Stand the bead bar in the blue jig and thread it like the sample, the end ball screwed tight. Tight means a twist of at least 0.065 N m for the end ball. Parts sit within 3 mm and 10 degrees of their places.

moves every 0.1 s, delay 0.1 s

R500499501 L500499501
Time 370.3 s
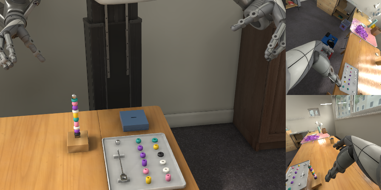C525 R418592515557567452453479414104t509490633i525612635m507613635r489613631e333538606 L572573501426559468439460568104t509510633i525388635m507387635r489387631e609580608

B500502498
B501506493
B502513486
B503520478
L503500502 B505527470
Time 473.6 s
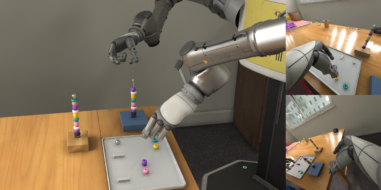C525 R484618576516553417402500481015t516529622i518573623m507547580r489544571e537574700 L505636479453584526551501586011t517469622i518430624m507453580r489457571e589548434

L509515456503490505500e523515484
L507513465502492504500
L505509476501494503500
L503504487
hold
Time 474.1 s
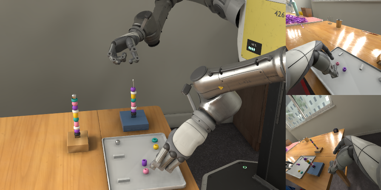C525 R484618576516553417402500481015t516529622i518573623m507547580r489544571e537574700 L509644459443579522536500593011t517469622i518430624m507453580r489457571e600555426

L501499499
hold
L501499500501500500500
hold
hold
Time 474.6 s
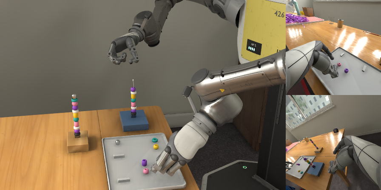C525 R484618576516553417402500481015t516529622i518573623m507547580r489544571e537574700 L509644458443579522536500593011t517469622i518430624m507453580r489457571e600555426

L491506502499499500500
L482512505
L482516506
L489515504
L496509502
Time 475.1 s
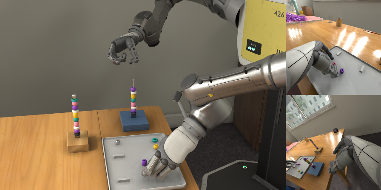C525 R484618576516553417402500481015t516529622i518573623m507547580r489544571e537574700 L503649460443579521535500594011t517469622i518430624m507453580r489457571e595559428

hold
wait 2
Lt500499500i500502500
Lt501496500i501505500
Li501506500
Lt501496500i501506499
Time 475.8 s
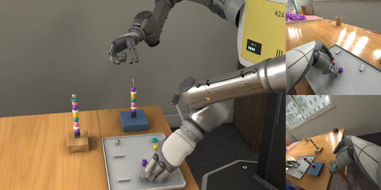C525 R484618576516553417402500481015t516529622i518573623m507547580r489544571e537574700 L502650460443579521535501594008t517467622i518433624m507453580r489457571e593561429

Lt501496500i501506499
Lt501496500
Lt500499499i500501499
Lt500496499i500504498m500500498r500500498
L501497501t500495498i500505497m500500496r500500497
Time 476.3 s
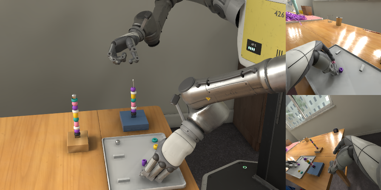C525 R484618576516553417402500481015t516529622i518573623m507547580r489544571e537574700 L502650460443579521535501594003t517464622i519437624m507453580r489457571e593561429

L501486506r500500497
L500473513t500494498i501505498m500500497r500500497e497479504
L499462523500502500500t500494498m500500497r500500497
L498460532500504500500t500494498m500500497r500500497
L497464541500507500500t500495498m500500497r500499497
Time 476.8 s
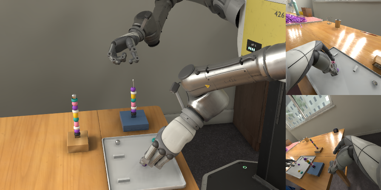C525 R484618576516553417402500481015t516529622i518573623m507547580r489544571e537574700 L501641465443579522536501593002t517463622i519437623m507453575r489456567e592554430

L497471546500511500500m500500497r500499497
L497476550501513500500
L497477550501513500500t500495499m500500497r500499497e484485515
L496476550501513500500e482482519
L496476550500512500500
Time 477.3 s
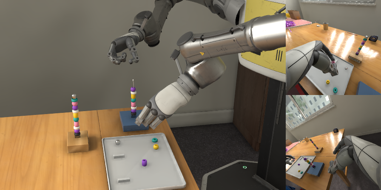C525 R484618576516553417402500481015t516529622i518573623m507547580r489544571e537574700 L499626489448579532552500585002t517463622i519437623m507453571r489455562e585545437

L497477550500512500500t500495498m500499498r500499499
L497477549501513500500
L497478545501512500500
L497480539500510501500
L498485530500508501500
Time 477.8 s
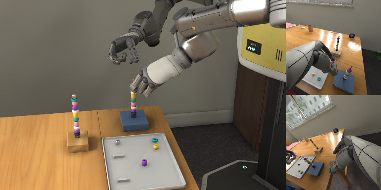C525 R484618576516553417402500481015t516529622i518573623m507547580r489544571e536574700 L497615515456579542569500573003t517463622i519437623m507452568r489454560e577537447

L500491519501505500500
L501495508e497496505
L501497502
hold
hold
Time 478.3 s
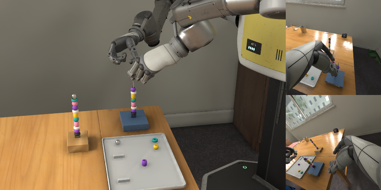C525 R484618576516553417402500481015t516529622i518573623m507547580r489544571e536574700 L496610524459579546574500567003t517463622i519437623m507452568r489454560e574534451

L497500504
L493500507
L492500509
L493500508
L495501505
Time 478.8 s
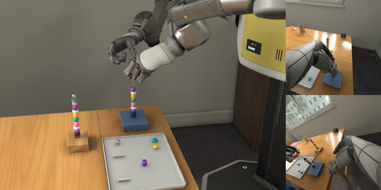C525 R484618576516553417402500481015t516529622i518573623m507547580r489544571e536574700 L493611527459579546574500567003t517463622i519437623m507452568r489454560e572535453

L498502503
L500502501
L501502500
L502504500
L502505500
